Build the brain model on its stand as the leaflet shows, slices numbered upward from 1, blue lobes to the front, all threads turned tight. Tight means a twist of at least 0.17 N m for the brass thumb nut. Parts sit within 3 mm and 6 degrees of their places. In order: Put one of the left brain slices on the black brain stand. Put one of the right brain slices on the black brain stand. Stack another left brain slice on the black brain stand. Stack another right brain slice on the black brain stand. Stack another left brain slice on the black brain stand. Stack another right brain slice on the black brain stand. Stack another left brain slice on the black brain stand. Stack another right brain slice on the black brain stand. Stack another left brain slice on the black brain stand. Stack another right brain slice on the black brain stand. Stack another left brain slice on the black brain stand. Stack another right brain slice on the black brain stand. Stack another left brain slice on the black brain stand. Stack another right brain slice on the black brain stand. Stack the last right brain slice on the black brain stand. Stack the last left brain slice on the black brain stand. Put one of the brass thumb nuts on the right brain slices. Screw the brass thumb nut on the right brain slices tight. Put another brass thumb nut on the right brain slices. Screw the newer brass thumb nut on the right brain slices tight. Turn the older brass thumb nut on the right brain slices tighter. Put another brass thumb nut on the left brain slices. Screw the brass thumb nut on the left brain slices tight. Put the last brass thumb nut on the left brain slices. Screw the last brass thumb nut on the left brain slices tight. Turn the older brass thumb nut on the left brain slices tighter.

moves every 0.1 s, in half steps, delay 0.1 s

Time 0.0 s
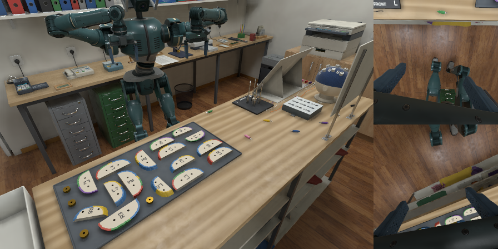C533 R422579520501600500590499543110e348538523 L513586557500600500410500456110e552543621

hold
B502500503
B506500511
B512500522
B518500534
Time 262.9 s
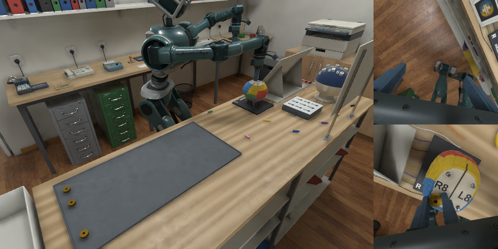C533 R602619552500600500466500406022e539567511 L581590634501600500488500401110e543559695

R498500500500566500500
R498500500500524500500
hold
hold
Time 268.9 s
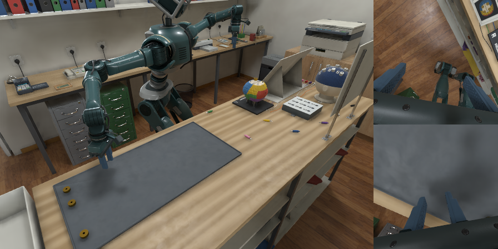C533 R419647406500600500485500401036e401578477 L580591633500600500488500401110e542559694

B484476500
B480472500
B478469500
B477467499
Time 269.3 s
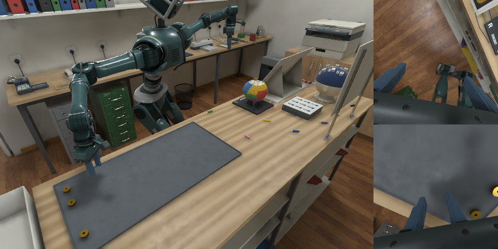C533 R409647397500600500485500401036e391578469 L569590624500600500488500401110e533559687

B477467499
B479469500
B481472500
B483476500
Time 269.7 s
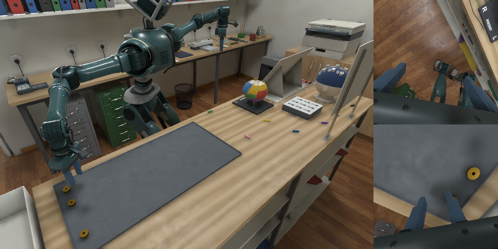C533 R394647386500600500485500401036e377578459 L555590614501600500488500401110e519559676

B487481500
B491487500
B496494500
hold
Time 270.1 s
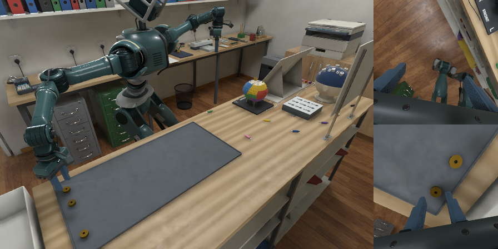C533 R387648381500600500485501401036e368578452 L548590608501600500488500401110e510559670

hold
hold
hold
hold
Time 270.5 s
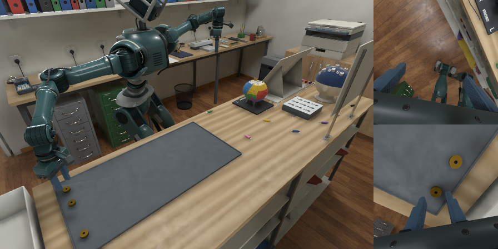C533 R387647381500600500485500401036e368578452 L548590608501600500488500401110e510559669

hold
R500518500
R502538498
R502540498
R502532500
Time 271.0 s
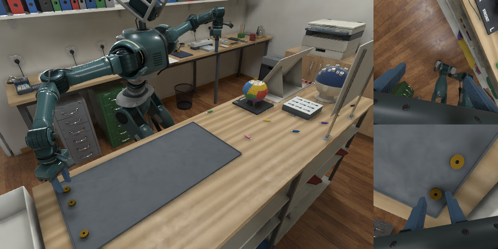C533 R387651381500600500485500401036e369579451 L548590608501600500488500401110e510559669

R500518500
hold
hold
hold
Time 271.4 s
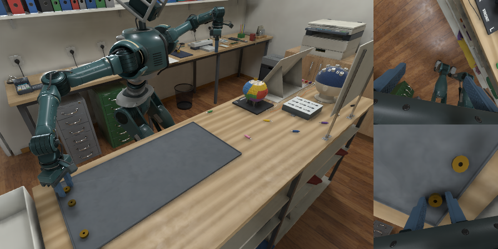C533 R388656381500600500485500401036e370580450 L548590608501600500488500401110e510559669

R500500502500500500464
hold
hold
hold
hold
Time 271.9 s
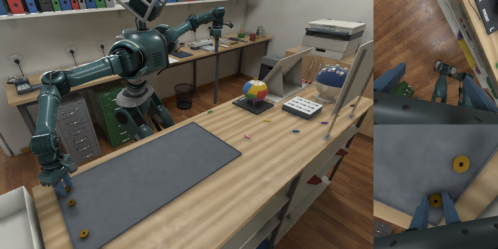C533 R388656381500600500485500401024e369580450 L548590608501600500488500401110e510559669

hold
R500488500
R502466502
R524458513500492500500e490486510
R557464533500480500500e488490514
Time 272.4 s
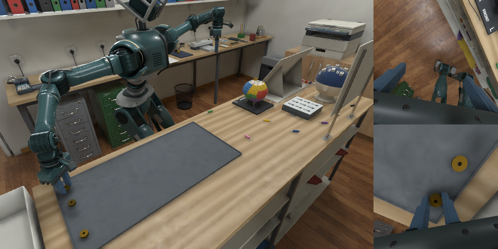C533 R388653381500600500485500401024e369578451 L548590608501600500488500401110e510559669

R583472548500472500500e490492512
R598476557500466500500e494486506
R606478561502464500500e502488496
R610476563502462500500e510492486
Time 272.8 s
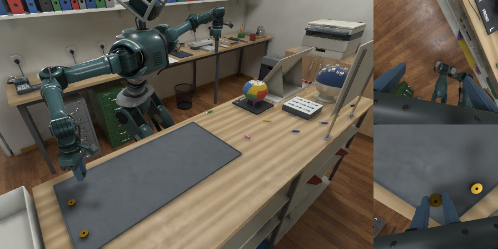C533 R404646390500600499505499400024e367576454 L548590608501600500488500401110e510559669

R610476563502462498500e515492480
R608476563502464498500e521498473
R608476563502464500500e531498463
R608478563502462500500e539502457
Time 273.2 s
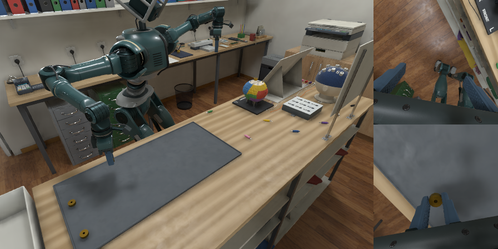C533 R429640404500600500533500406024e370574450 L548590608501600500488500401110e510559669

R606478563500462498500
R606476565500464498500
R604476567502464500500
R604476567502464500500
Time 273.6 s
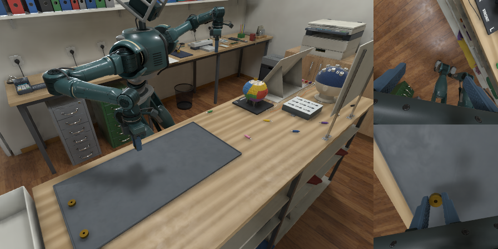C533 R452635418500600500559500419024e381574439 L548590608501600500488500401110e510559669

R602476567500464500500
R602476569500462500500
R600476571502462500500
R600478571502464498500
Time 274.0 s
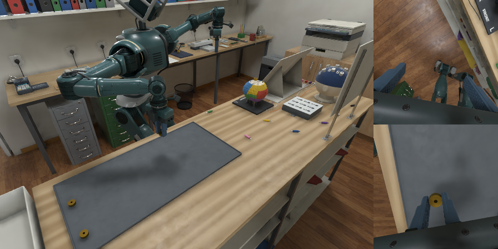C533 R476629433499600500579500439024e401573427 L548590608501600500488500401110e510559669

R600478573500464498500
R598476573500464498500e626486489 Le500500500
R596476576500464500500
R596476576500462500500
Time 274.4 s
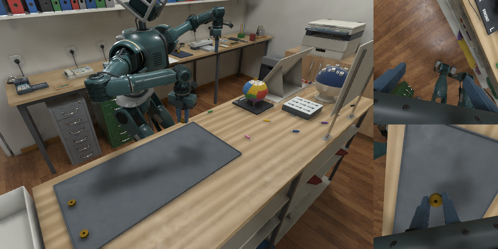C533 R498624450500600500593500464024e429572422 L548590608501600500488500401110e510559669

R596478578502462500500
R596476578502464498500
R594476578500464498500e615482547
R596476578500464498500e607478555
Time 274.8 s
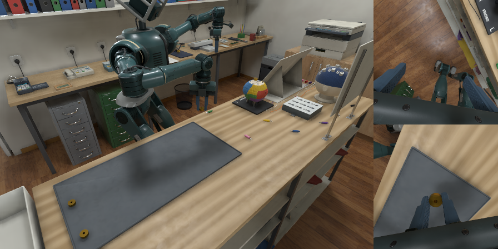C533 R519619467499600500600501492024e457569427 L548590608501600500488500401110e510559669

R596476580500464498500
R596476578500462498500
R596480578500462498500
R598486575500462498500
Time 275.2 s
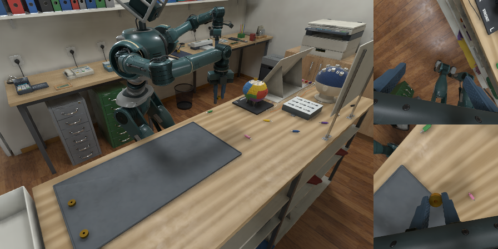C533 R541613484499600500598501520024e480565441 L548590608501600500488500401110e510559669

R602492575500462498500
R602500573500460498500
R594506566500462498500
R579508552500470498500
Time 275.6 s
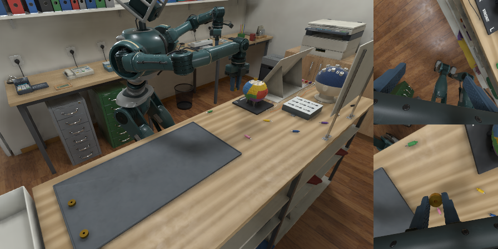C533 R563611501499600500587501548024e498564465 L548590608501600500488500401110e510559669

R567508540500476498500
R553508531500480498500
R539506521500486498500
R522504509498492498500
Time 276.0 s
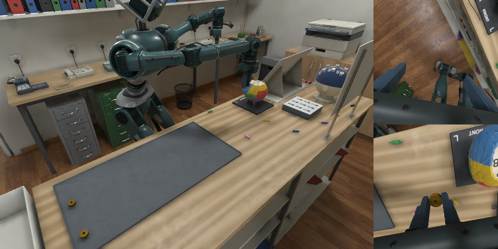C533 R578613512499600501576500565024e506565491 L548590608501600500488500401110e510559669

R508502502
hold
hold
hold
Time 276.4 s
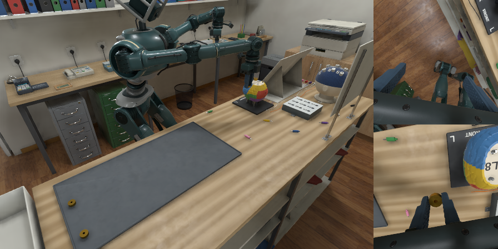C533 R580613513500600500573500568024e507566501 L548590608501600500488500401110e510559669

hold
B501501500
B503505500
B508511500
B513518500
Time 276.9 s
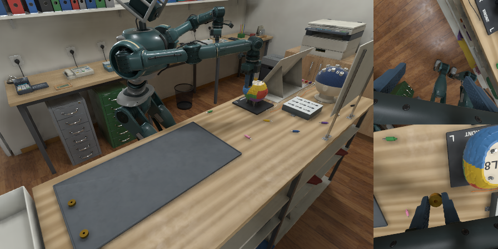C533 R581613513500600500574500568024e508566501 L549590608501600500488500401110e511559670

B516524500
B519528499
B522531499
B523533500
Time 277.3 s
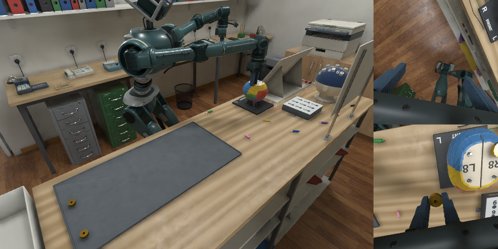C533 R591613521500600500574500568024e517566508 L558590616501600500488500401110e521559677

B523533500
B521531500
B519528500
B516523500
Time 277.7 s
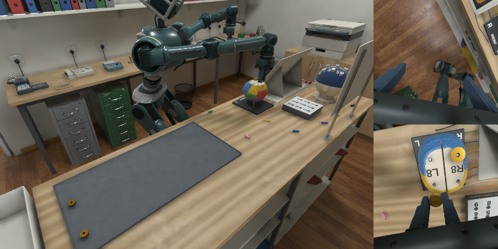C533 R605614532500600500574500568024e531566519 L573590627500600500488500401110e535559688

B513518499
B509512499
B504505500
hold
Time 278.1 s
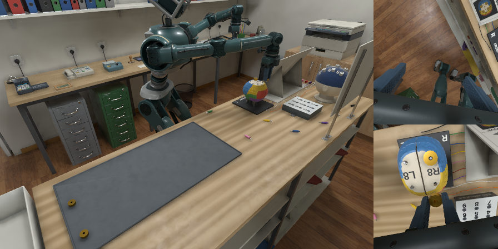C533 R613614538500600500574500567024e539566525 L581591633500600500487500401110e543559694

hold
hold
hold
hold
